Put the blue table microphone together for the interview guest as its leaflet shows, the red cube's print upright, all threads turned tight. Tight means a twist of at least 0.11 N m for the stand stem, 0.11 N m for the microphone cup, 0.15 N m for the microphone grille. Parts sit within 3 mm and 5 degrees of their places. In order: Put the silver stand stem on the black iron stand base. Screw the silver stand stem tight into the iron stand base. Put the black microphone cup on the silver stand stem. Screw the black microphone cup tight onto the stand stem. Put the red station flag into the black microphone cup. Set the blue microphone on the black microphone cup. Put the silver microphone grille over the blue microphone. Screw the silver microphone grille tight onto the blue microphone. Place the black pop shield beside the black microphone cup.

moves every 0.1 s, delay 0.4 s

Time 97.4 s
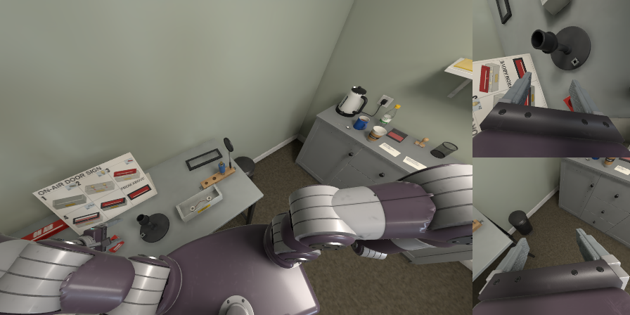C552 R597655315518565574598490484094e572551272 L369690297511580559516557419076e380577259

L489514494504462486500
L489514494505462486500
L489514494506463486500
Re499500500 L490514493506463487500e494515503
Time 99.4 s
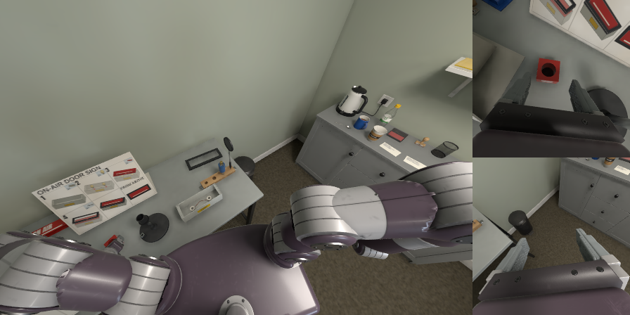C552 R597654315518565574598490484094e572550272 L353712285448577539559499581076e380598263

L494507502499498501500
Re501500500 L487514505499496501500e504515507
L485519507
L486519508499498500500
L488517507
L489514506500499500500
L492511505
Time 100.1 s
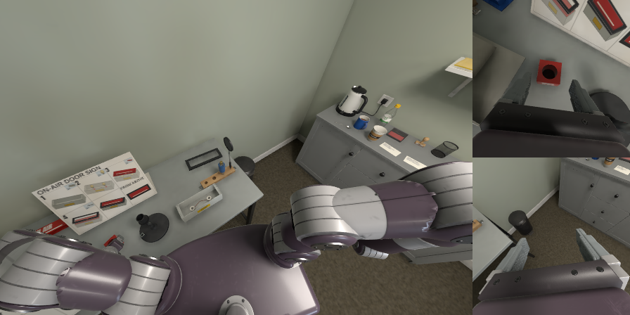C552 R597654315518565574598490484094e572549272 L349716286447576536556500583076e381603265

L494508504
L498504502
L500501501
hold
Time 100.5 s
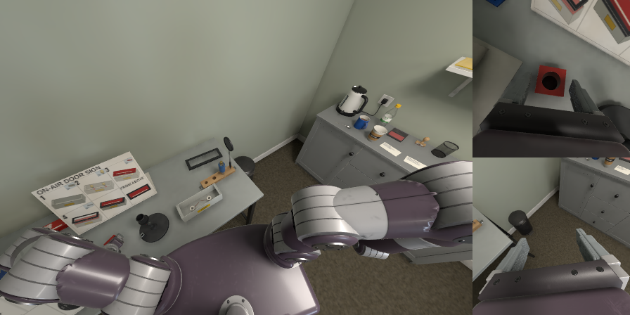C552 R597654315518565574598490484094e572549272 L344723289446577535555500583076e380610267

hold
hold
L500499500500500500460
L500499500500500500460
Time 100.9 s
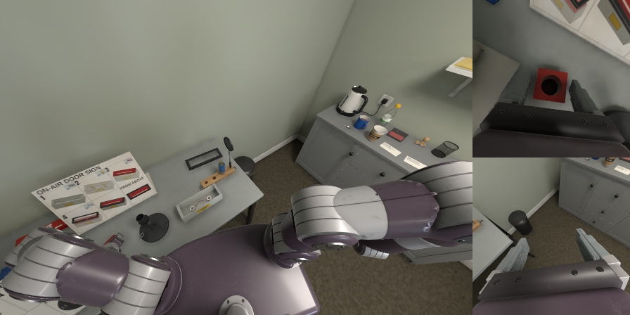C552 R597654315518565574598490484094e572549272 L343725290446577535555500583076e380611268

L500499500500500500460
L501500500500500500490
L501500500500500500490
L501500500500500500490
hold
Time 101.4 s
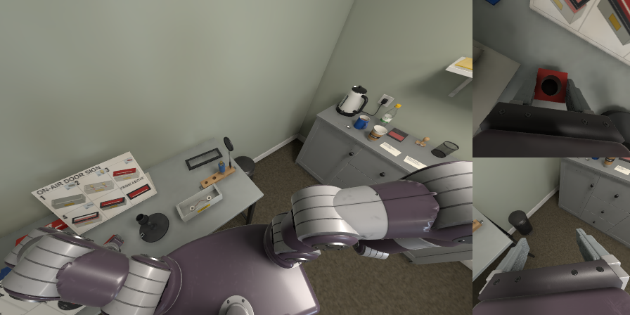C552 R597654315518565574598490484094e572549272 L342725290446576535555500583055e380611268

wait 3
L500490500
L500478500
L500466500
L501459501500501500500
L506452504501507501500
L512450508502513502500
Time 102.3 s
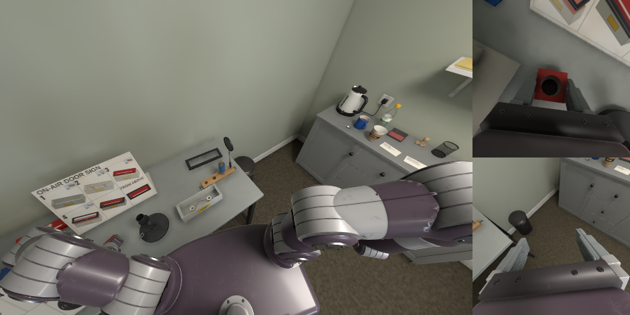C552 R597654315518565574598490484094e572549272 L343721290446577535555500584055e381607268

L519456512502520503500
L523464514503524503500
L525469515503526503500
L525472515503526502500
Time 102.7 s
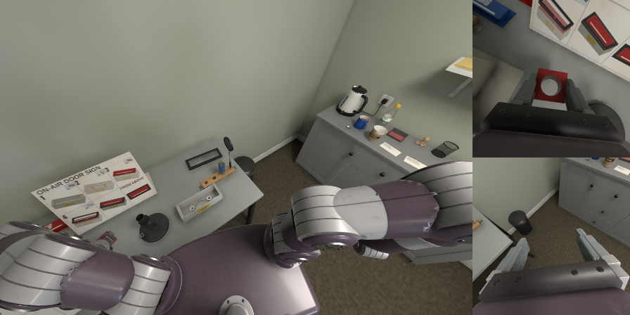C552 R597654315518565574598490484094e572549272 L345702291448576540562501578055e384589266

L525473515503527502500
L526473514502527501500
L526474513501526501500
L527475513501526501500
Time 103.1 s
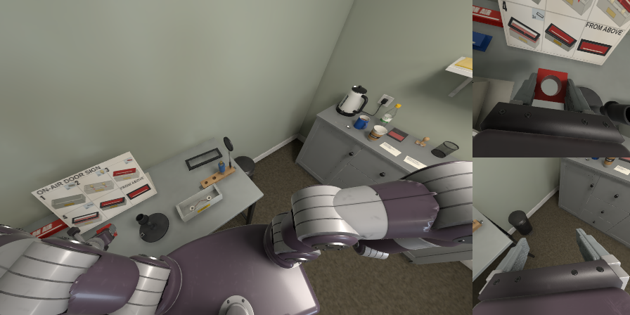C552 R597654315518565574598490484094e572549272 L355689297462572558585502553055e387578261

L527477512500527500500
L527479512500526500500
L526485511499526500500
L526490510498526500500
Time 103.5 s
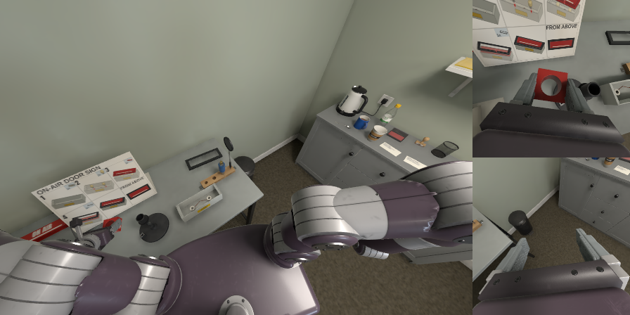C552 R597654315518565574598490484094e572549272 L366678302485571569598503519055e390570260

L526495510497525499500
L525499509496524499500
L522503508496522500500
L520505507497520500500
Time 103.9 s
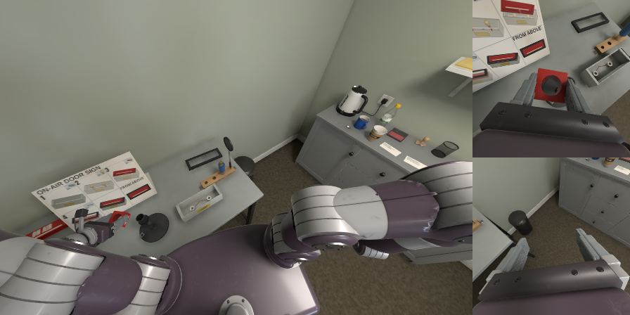C552 R597654315518565574598490484094e572549272 L377672307510572569598503482055e391564262

L515506505497515500500
L510507503498510500500
L505505501
hold
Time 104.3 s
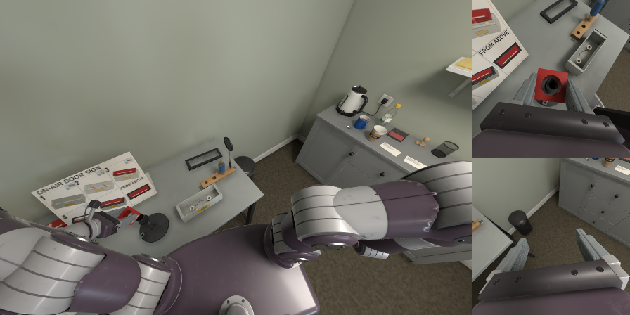C552 R597654315518565574598490484094e572549272 L386673310531575558588501452055e391564269

L500499500500500500500
hold
hold
hold
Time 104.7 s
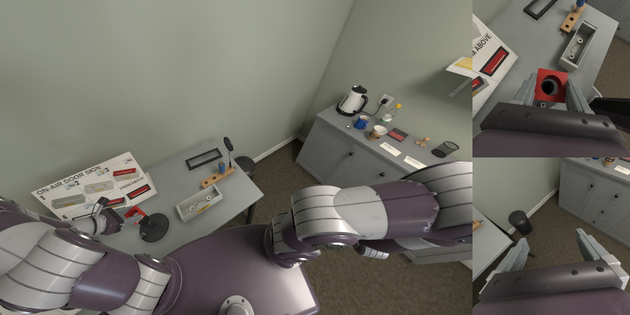C552 R597654315518565574598490484094e572549272 L389675311536576554583500444055e391566271

hold
L500505500
L500510501
L500512501
L501511501
L500507500
hold
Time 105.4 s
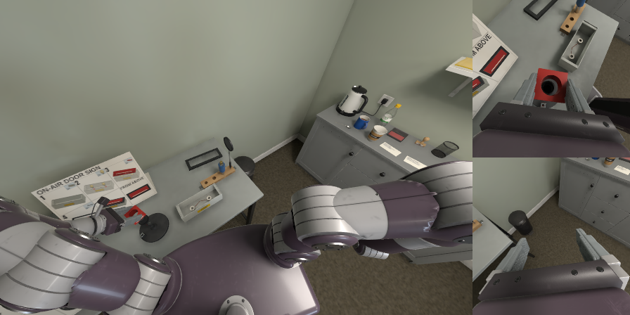C552 R597654315518565574598490484094e572549272 L389677311536576554583500444055e389568272

hold
hold
hold
hold
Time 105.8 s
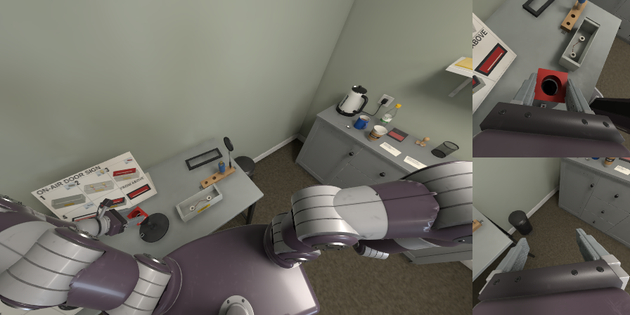C552 R597654315518565574598490484094e572549272 L389680311536576554583500444055e388570272

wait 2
L500500500
L500501500
L500502500
L500503499
L500503499
L500503500
L501503500
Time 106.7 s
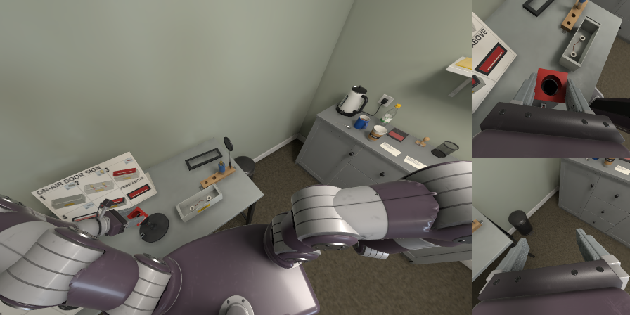C552 R597654315518565574598490484094e572549272 L389681311536576554583500444055e388571272

L501502500
hold
hold
L500505500
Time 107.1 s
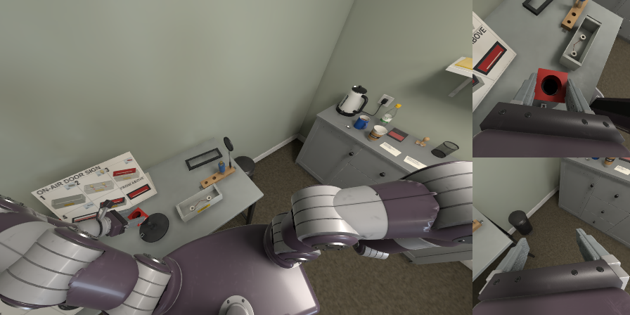C552 R597654315518565574598490484094e572549272 L389682311536576554583500444055e387572273

L500510500
L500513500
L500512500
L500509500
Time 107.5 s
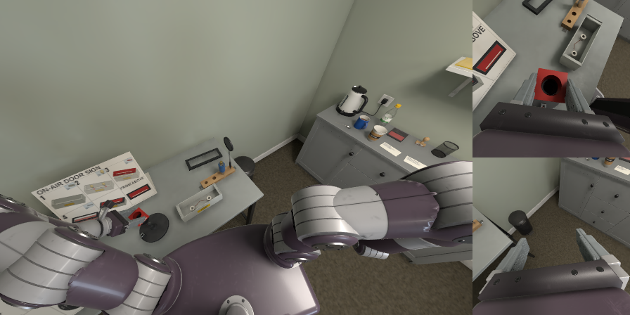C552 R597654315518565574598490484094e572549272 L389684311536576554583500444055e387573273

L500506500
L500504500
L500503500
hold
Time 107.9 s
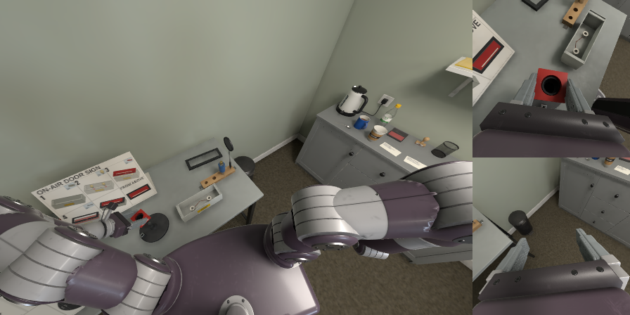C552 R597654315518565574598490484094e572549272 L389689311536576554583500444055e385577273

hold
hold
L501501500499500500517
hold
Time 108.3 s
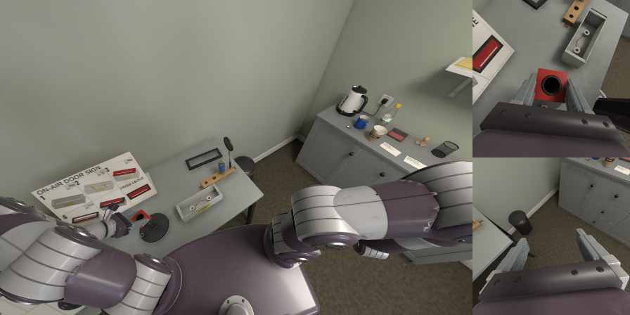C552 R597654315518565574598490484094e572549272 L389690311536576554583500444055e384579274

hold
hold
hold
hold
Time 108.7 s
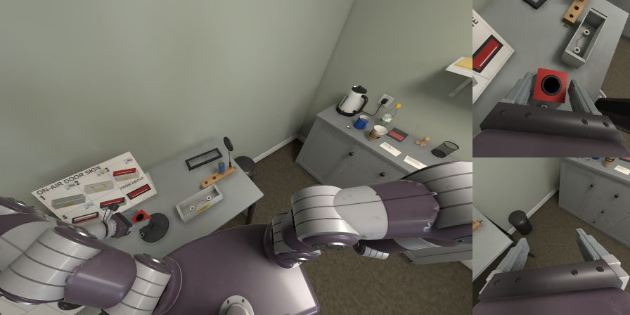C552 R597654315518565574598490484094e572549272 L389690311536576554583500444072e384579274

L496491494
L492482487
L489472482
L492467483500501500500
L508469501500503501500
L527476523500505501500
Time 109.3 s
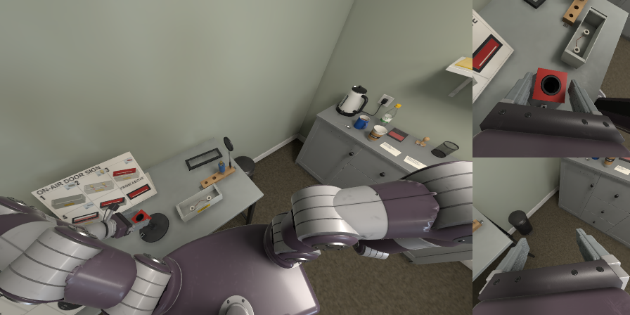C552 R597654315518565574598490484094e572549272 L388688310536576554583500444072e385576271

L538488537500505500500
L541498541500505500500
L541505541500505500500
L540509540501505500500
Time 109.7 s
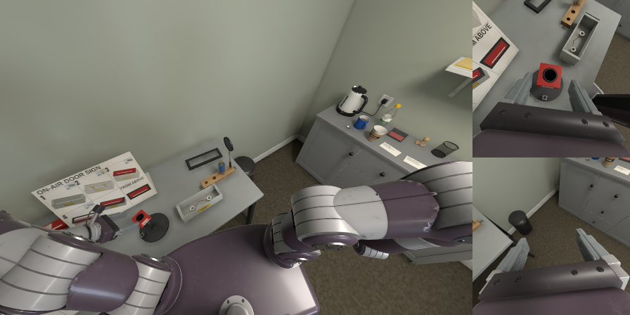C552 R597654315518565574598490484094e572549273 L388676308536577553582501442072e391565271

L540512540502505500500
L540512540502505500500
L540513539502505500500
L540513539502505499500
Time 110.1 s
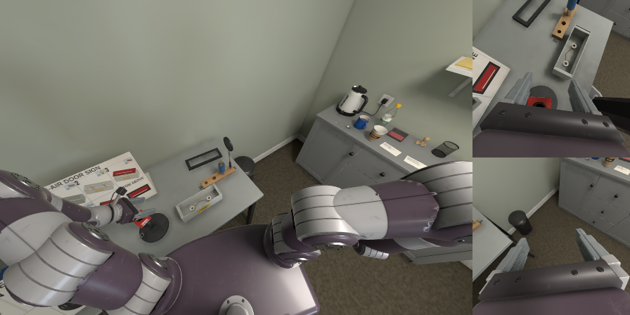C552 R597654315518565574598490484094e572549272 L404676324539578549577501437072e400565284

L540513540502504499500
L540512540502504499500
L540512539502505499500
L540512539502505498500
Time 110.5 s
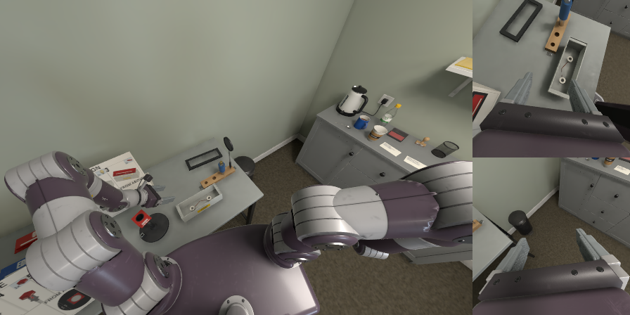C552 R597654315518565574598490484094e572549272 L421681340543577547572502431072e410571298

L540513539502505498500
L539513539502504498500
L539513539502504497500
L539512539502505497500
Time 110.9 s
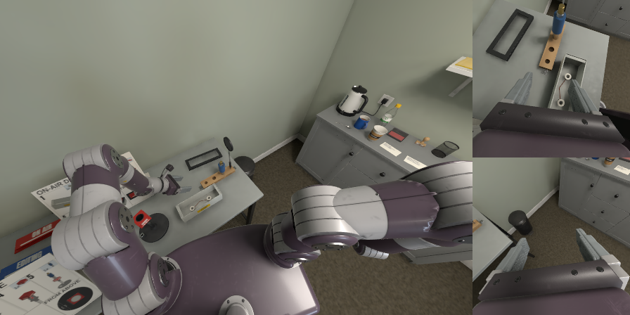C552 R597654315518565574598490484094e572549272 L437687357547576545567502426072e421579310

L537511536501505497500
L533510531501504498500
L525507523502503498500
L517504516
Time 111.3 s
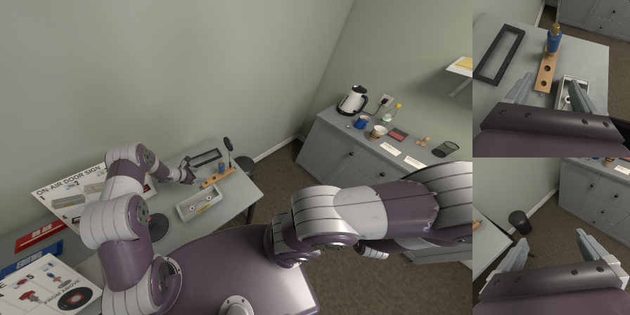C552 R597654315518565574598490484094e572549272 L453693373553573543562501422072e431589319

L508501508
hold
hold
hold
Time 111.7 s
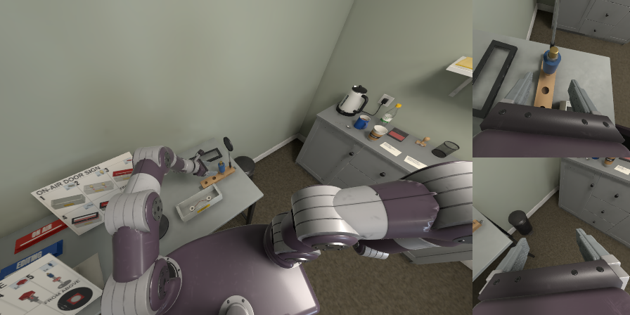C552 R597654315518565574598490484094e571549271 L466697385557571540558500418072e437598324

hold
hold
L500500499
hold
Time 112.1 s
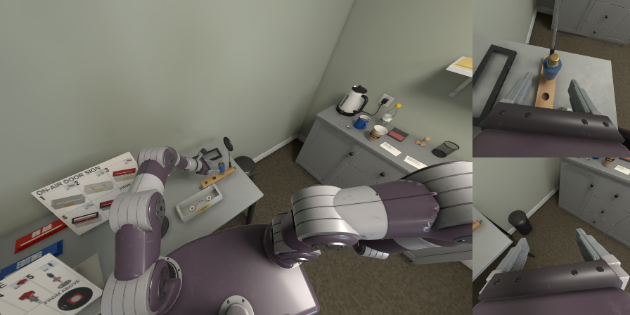C552 R597654315518565574598490484094e572549272 L467697386557571541558501418072e438598324

hold
hold
hold
L499499499
L498498499
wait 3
L505505503499501499500
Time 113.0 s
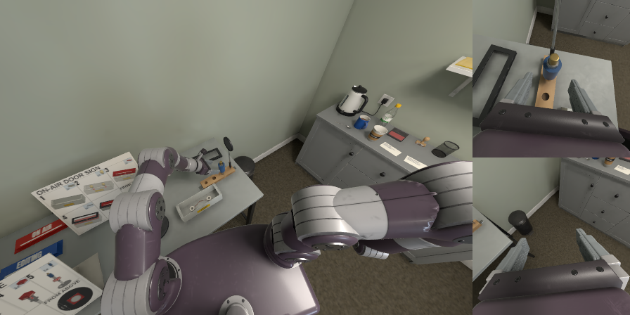C552 R597654315518565574598490484094e572549272 L467698386557571541558501418072e438598324

L510512507
L513515510
L513515510
L512514509
L510512507
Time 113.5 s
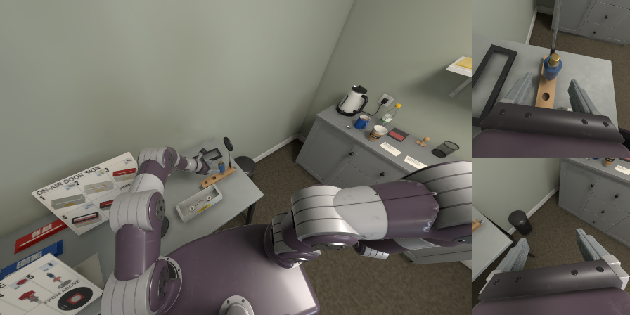C552 R597654315518565574598490484094e572549272 L468699388558571540557499418072e439602325

L508509505
L506506503
L503503501
hold
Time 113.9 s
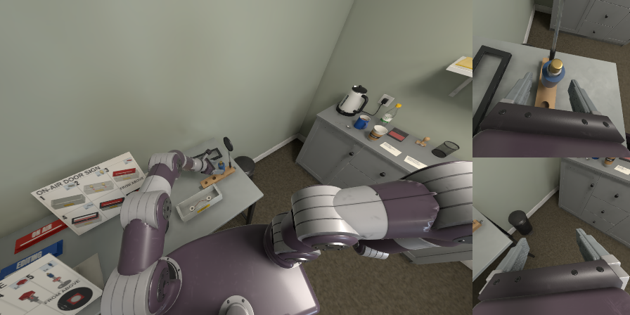C552 R597654315518565574598490484094e572549272 L474706392558571539557499418072e442610327

hold
L499499499
hold
hold
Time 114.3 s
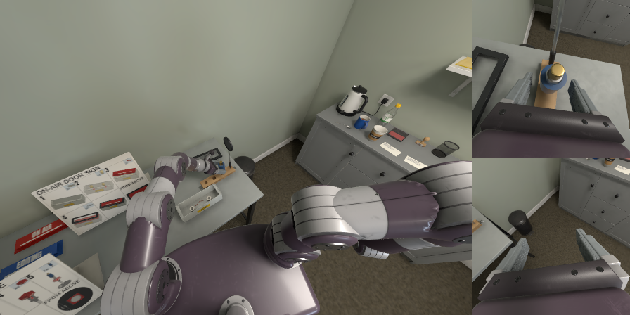C552 R597654315518565574598490484094e572549272 L476708393558571540557499418072e443612327

L499499499500500500460
L499499499500500500460
L499499499500500500460
L499499499500500499490
L499499499500500499490
L500499499500500500490
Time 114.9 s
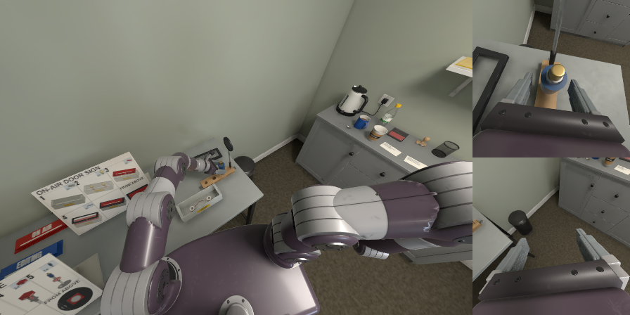C552 R597654315518565574598490484094e572549272 L476708393558571540557499418044e443612327

hold
hold
hold
hold
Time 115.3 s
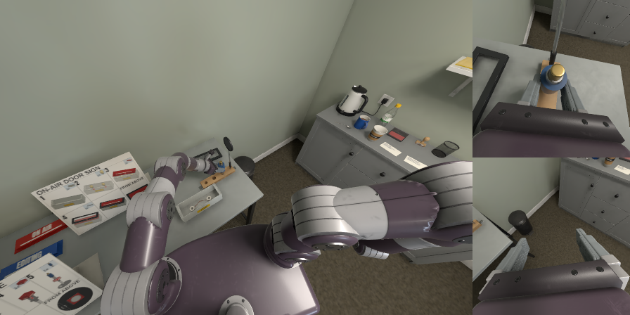C552 R597654315518565574598490484094e572549272 L476708393559571540557499418041e443613327

hold
L499490498
L499481498
L499475499
L500474499
L499468499
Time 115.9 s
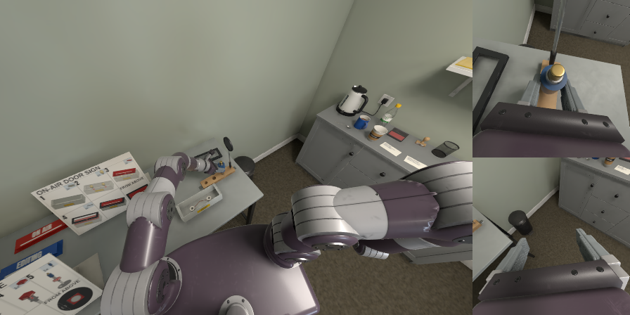C552 R597654315518565574598490484094e572549272 L476708393558571540557499418041e443611327

L496463498500499500500
L482463493500497500500
L467466486500495500500
L456473481500493499500
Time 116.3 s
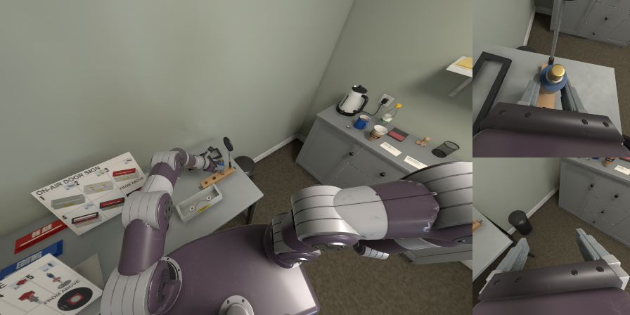C552 R597654314518565574598490484094e572549271 L476699393558571540557499418041e443601326

L451481479500492499500e473473487
Re500500500 L450486476500491500500e473476487
L451488475500491501500
L452489472499491500500
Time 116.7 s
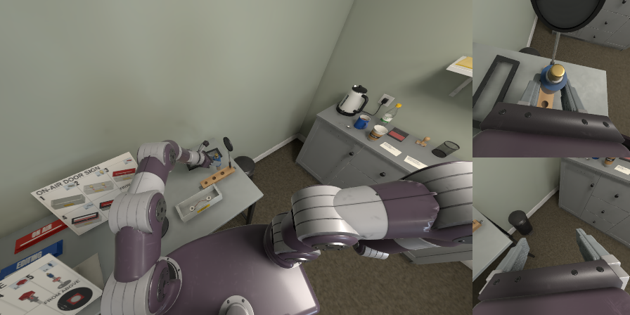C552 R597654314518565574598490484094e571549271 L467685389555571543562499421041e437587321

L452487471499491500500
L453488469500490500500
L454488468500489500500
L455488467500489500500
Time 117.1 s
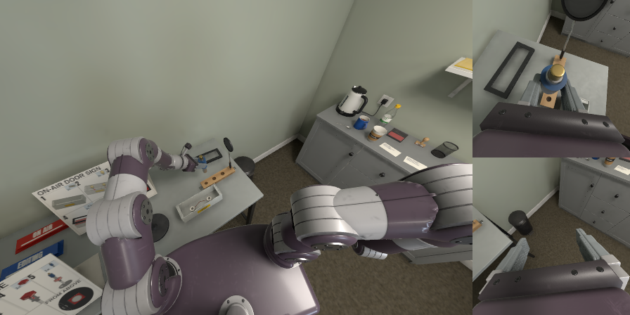C552 R597655315518565574598490484094e572550272 L447680380549571550572500430041e426578315

L455488466500489500500
L456488466500489500500
L456488466500488500500
L456488465499488500500
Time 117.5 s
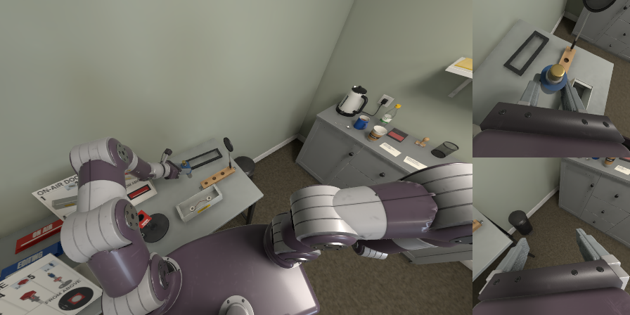C552 R597655315518565574598490484094e572550272 L428675368542571557581499441041e416571305

L456488465499488500500
L456488465500488500500
L456488465500487500500
L456488465500487501500
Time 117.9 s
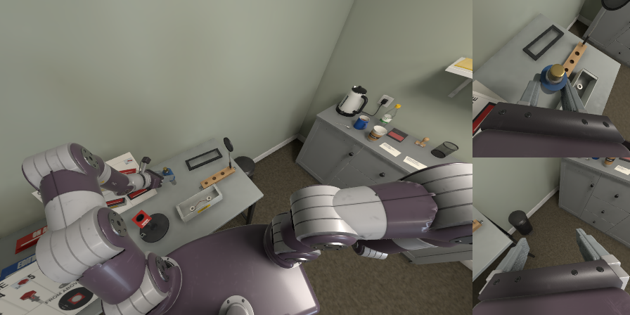C552 R597655315518565574598490484094e572550272 L410671354532571563590499456041e408565293

L456489465500487501500
L457490464500487500500
L457491463500487500500
L458493462500488500500
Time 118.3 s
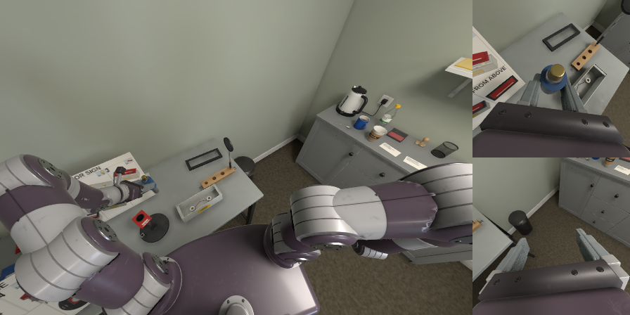C552 R597655315518565574598490484094e572550272 L392666339520571567596499472041e402561281

L459495461500488500500
L463497463500488501500
L468497466500489501500
L477497473500492500500
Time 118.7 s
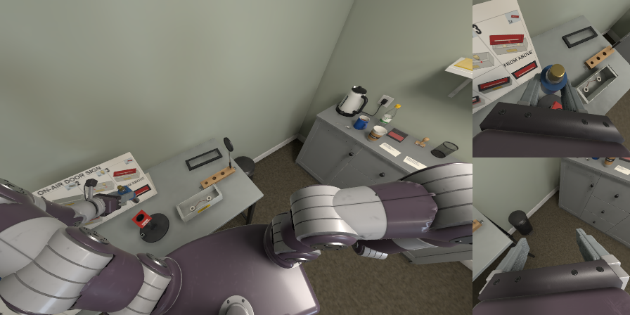C552 R597655315518565574598490484094e572550272 L374662325507571570600499490041e397558270

L484498481500495500500
L492499491
L497499497
hold
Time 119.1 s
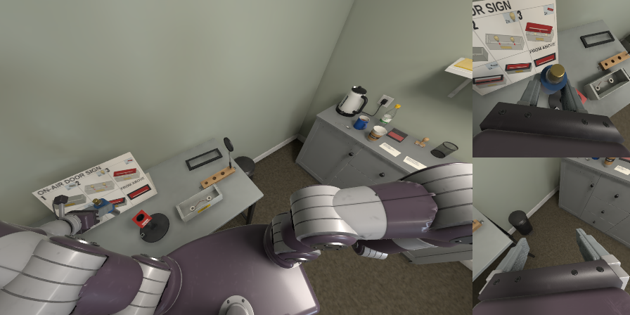C552 R597655315518565574598490484094e572550272 L360661310496571570600499506041e394559261

hold
L501498500501499500500
hold
hold
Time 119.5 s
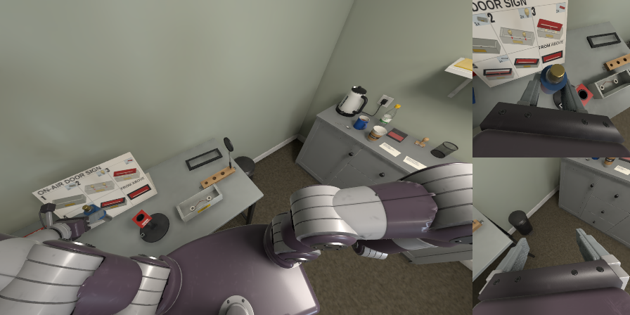C552 R597655315518565574598490484094e572550272 L357661306494571570600499508041e393559260

hold
hold
hold
L502499501
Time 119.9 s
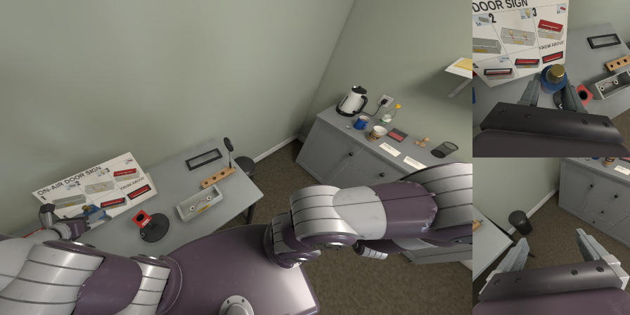C552 R597655315518565574598490484094e572550272 L357661306494571570600499509041e393559259

hold
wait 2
L512499501
L524500503
L537500504500501501500
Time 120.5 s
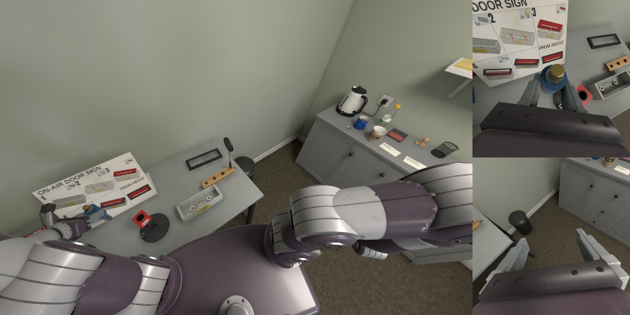C552 R597655315518565574598490484094e572550272 L357661307494571570600499509041e393559260

L546499505
L550500505
L548501505
L540502504e516497506
L529503503501500500500e509498505
